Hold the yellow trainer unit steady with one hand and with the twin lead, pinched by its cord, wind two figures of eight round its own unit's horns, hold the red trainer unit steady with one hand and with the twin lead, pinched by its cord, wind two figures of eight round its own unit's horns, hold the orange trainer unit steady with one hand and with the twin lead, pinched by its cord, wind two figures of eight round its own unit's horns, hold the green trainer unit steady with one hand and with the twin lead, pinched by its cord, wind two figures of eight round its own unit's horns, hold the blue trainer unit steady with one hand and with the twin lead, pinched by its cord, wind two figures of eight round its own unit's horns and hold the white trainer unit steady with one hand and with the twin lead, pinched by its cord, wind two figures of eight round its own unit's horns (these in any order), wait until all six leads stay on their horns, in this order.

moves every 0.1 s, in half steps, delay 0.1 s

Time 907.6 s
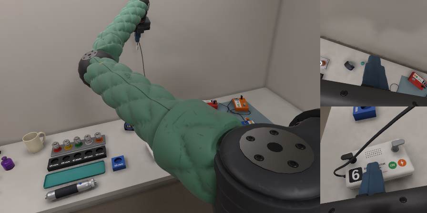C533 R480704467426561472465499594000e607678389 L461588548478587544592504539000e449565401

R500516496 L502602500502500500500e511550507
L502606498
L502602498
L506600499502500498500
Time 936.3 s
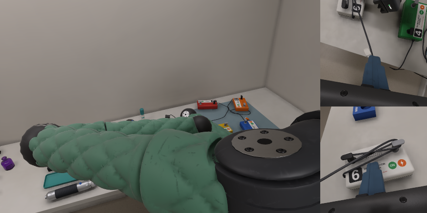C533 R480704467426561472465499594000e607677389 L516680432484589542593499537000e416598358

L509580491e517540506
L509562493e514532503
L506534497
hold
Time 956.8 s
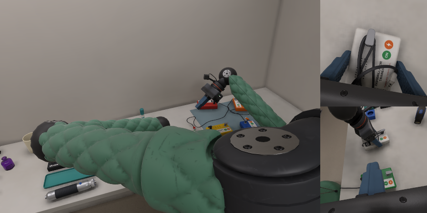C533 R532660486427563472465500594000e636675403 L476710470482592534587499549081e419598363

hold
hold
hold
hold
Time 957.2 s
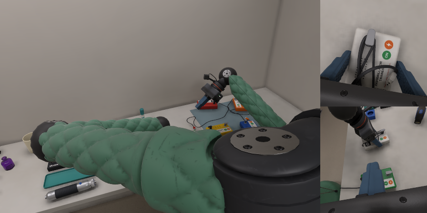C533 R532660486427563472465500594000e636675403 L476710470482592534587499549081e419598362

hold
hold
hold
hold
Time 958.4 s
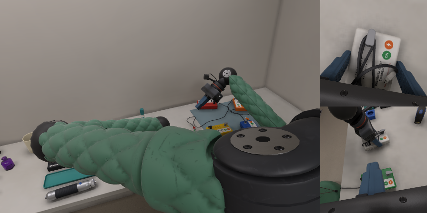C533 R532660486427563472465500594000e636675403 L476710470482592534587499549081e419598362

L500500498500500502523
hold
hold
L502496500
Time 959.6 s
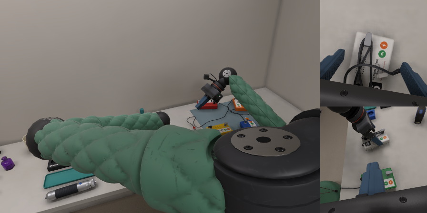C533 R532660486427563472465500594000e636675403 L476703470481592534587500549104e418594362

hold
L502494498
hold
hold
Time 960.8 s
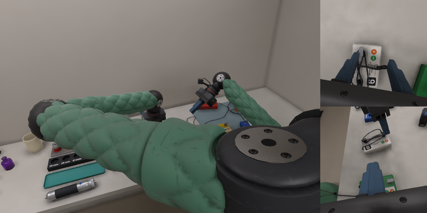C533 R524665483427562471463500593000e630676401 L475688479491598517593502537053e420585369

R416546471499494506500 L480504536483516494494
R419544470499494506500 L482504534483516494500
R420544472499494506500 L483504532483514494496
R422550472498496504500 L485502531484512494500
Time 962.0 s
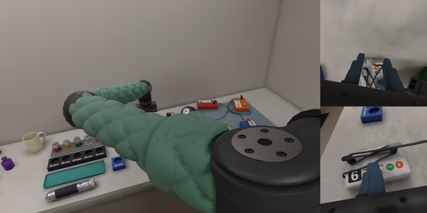C533 R481704469426556462455501589000e606675393 L467690496502599488599500517035e436589387

hold
hold
L502496500
hold
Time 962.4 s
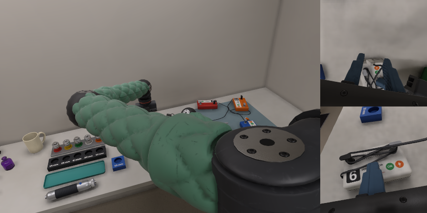C533 R481704469425555462455500589000e605675393 L467690496503599487599500517035e437589388

hold
hold
hold
hold
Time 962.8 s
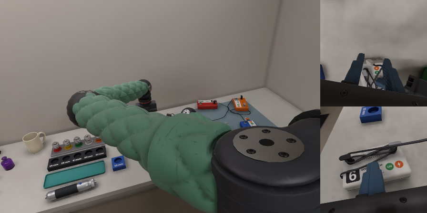C533 R481704469425555462455500589000e605675393 L467690497503599487599500517035e437590388

R504514496
R504516496
hold
hold
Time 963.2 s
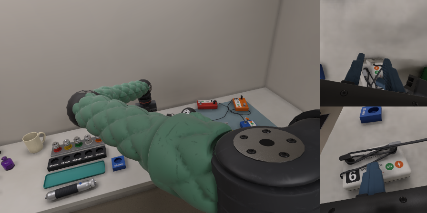C533 R481704469425554462455500589000e605675393 L467690497503599487599500517035e437589388

L502496500
L502494504
L501494508
L501492510
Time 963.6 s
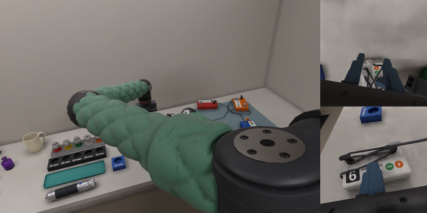C533 R481704469425554462455500589000e605675393 L467690497503599487599500517035e438590388

L499492510
L499492510
L501492512
L501490514
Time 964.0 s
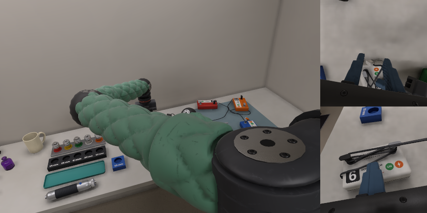C533 R481704469425554462455500589000e605675393 L466689499503599486599500517035e439590389

L501490514
L501490512
L501492508
L499492508
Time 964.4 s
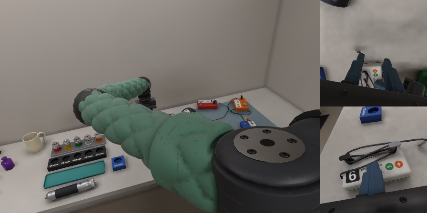C533 R481704469425554462455500589000e605674393 L466688502503599487599500517035e441590391

L499494510
L499494510
L501494508
L501492508
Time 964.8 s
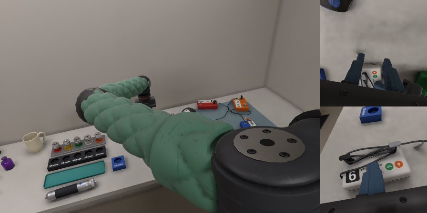C533 R481704469425554462455500589000e605675393 L465688504503599487599500517035e442590393

L501492508
L499494510
L499494508
hold
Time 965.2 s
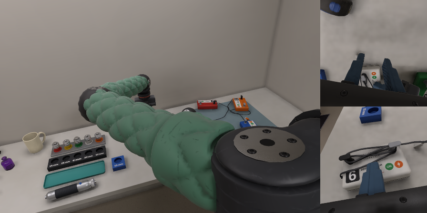C533 R481704469425554462455500589000e605675393 L465687506503599487599500517035e444590394

L502496500
hold
hold
hold
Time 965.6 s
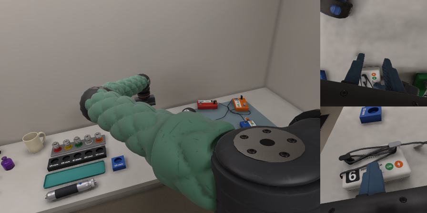C533 R481704469425554462455500589000e605675393 L465687507503599487599500517035e445590395

hold
hold
hold
hold
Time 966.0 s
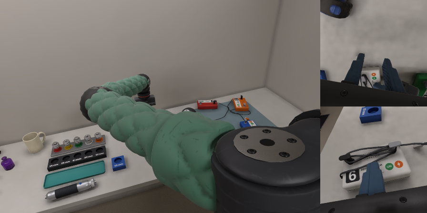C533 R481704469425554462455500589000e605675393 L465687507503599487599500517035e445590395

hold
hold
hold
hold
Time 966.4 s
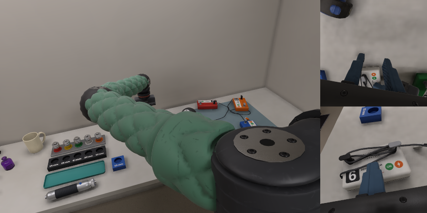C533 R481704469425554462455500589000e605675393 L465687507503599487599500517035e445590395

hold
hold
hold
hold
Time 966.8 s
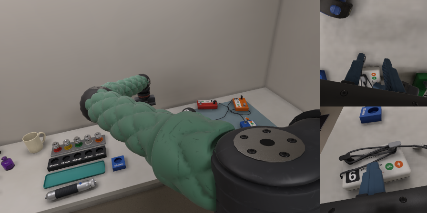C533 R481704469425554462455500589000e605675393 L465687507503599487599500517035e445590395

hold
hold
hold
hold
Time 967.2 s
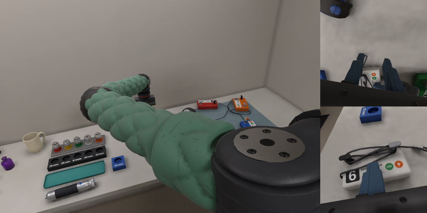C533 R481704469425554462455500589000e605675393 L465687507503599487599500517035e445590395

hold
hold
hold
hold
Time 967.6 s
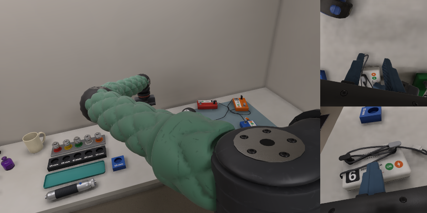C533 R481704469425554462455500589000e605675393 L465687507503599487599500517035e445590395

hold
hold
hold
hold
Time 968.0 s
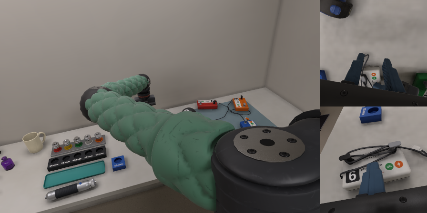C533 R481704469425554462455500589000e605675393 L465687507503599487599500517035e445590395

hold
hold
hold
hold
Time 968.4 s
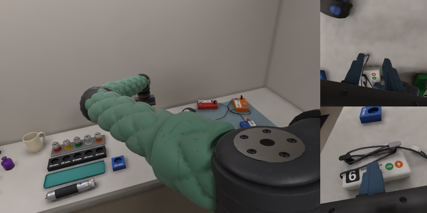C533 R481704469425554462455500589000e605675393 L465687507503599487599500517035e445590395

hold
hold
hold
hold
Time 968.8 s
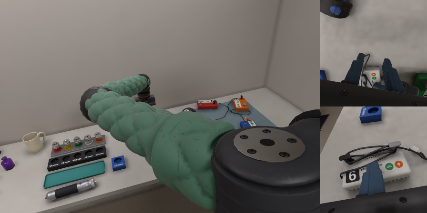C533 R481704469425554462455500589000e605675393 L465687507503599487599500517035e445590395

hold
hold
hold
hold
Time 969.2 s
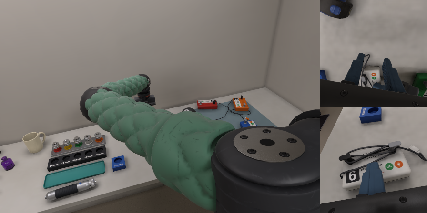C533 R481704469425554462455500589000e605675393 L465687507503599487599500517035e445590395

hold
hold
L503498494500500502497
L502516476508498503500e491506491
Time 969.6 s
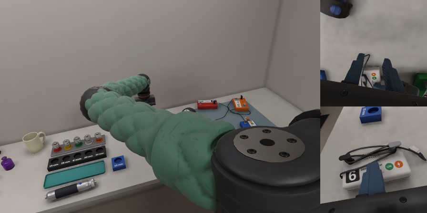C533 R481704469425554462455500589000e605675393 L465687507503599487599500517035e445590395

L505534454516496504500
L502544440522496504496
L506542440522496504493
R504516496 L504542442520496504500
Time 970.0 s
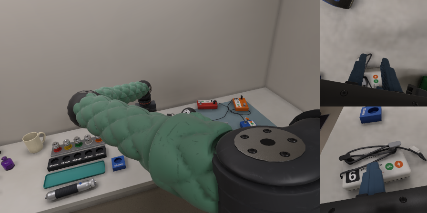C533 R481704469425554462455500589000e605675393 L465693499500600496598501519028e436590386

L507546446518496502500
L506550460514498501500e487528474
L505552474e503530492
L503542490502500500500e515526510
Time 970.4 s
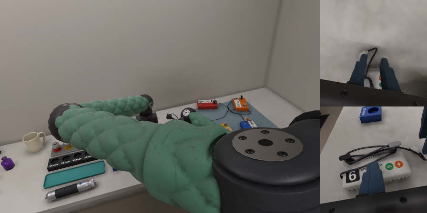C533 R481704469425554462455500589000e605674393 L466703488498600509598500522025e427593376

L503534494
R504516496 L502516498
hold
hold
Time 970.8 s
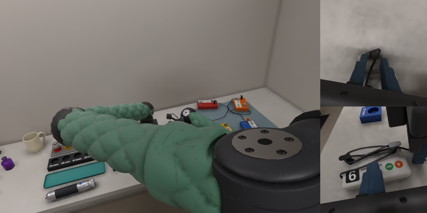C533 R481704469425554462455500589000e605674393 L466711487498599510598500522025e428596376

L502496498500500500475
L502496498
hold
hold
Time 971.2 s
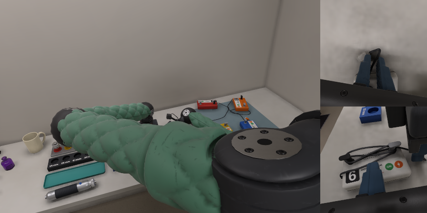C533 R481704469425554462455500589000e605675393 L466711487498599510598500522012e428596376

hold
hold
L500496498
L487490489
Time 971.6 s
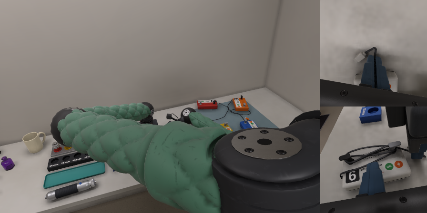C533 R481704469425554462455500589000e605675393 L466711487498599510598500522001e428596376

L472482479502500502500
L468468475506498503500
L474456475508496503500
R505516494 L492444481512494505500
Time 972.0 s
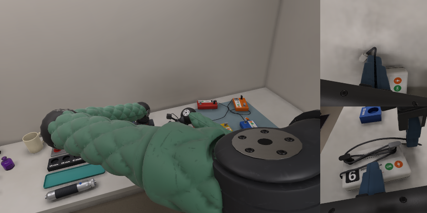C533 R481704469425554462455500589000e605675393 L460706483497599513597500523001e424594371

L503440486516494506500
L509434489517494506500e480474478
R504516496 L511434489517492506500e482472480
L511434489517492508500
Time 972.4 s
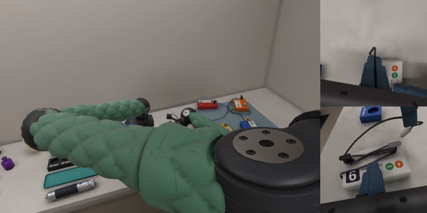C533 R481704469425554462455500589000e605675393 L460694480492597524596501527001e417588363

L509442489516494506500
L507460493510496503500
hold
L502496500
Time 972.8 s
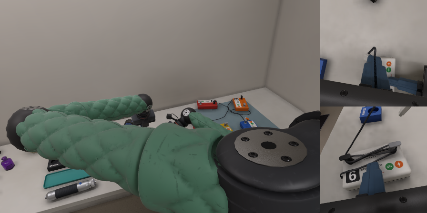C533 R481704469425554462455500589000e605675393 L462684478488594532595502531001e413583358

hold
hold
hold
L519500508507502493500
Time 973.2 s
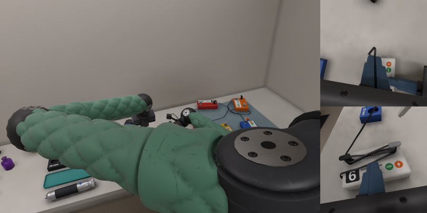C533 R481704469425554462455500589000e605675393 L462684479488594532595502531001e413583358

R506514497 L536506518516504486500
R514502499 L544516523518504482500
R525484507 L544526525518504482500
R539452516 L532534521
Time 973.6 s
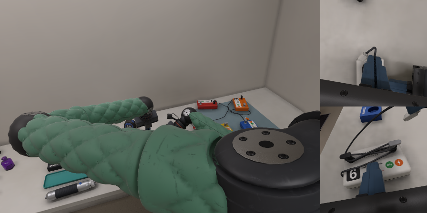C533 R482704469425555462455500589000e606675393 L468687482499591541595489528001e413586357

R552420523 L521538514504502496500
R567414529 L525532509
R573426532 L538524500502500500500e523520531
R581440538 L553514493502500502500
